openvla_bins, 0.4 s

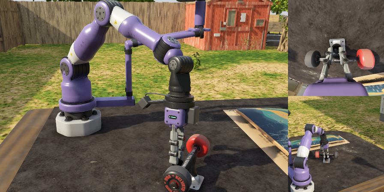R 75 137 599, -2 98 18, 51 -14 85, 17. Camera 371, 0 -95 -30

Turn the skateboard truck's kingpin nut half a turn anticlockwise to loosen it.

128 129 129 128 127 128 0
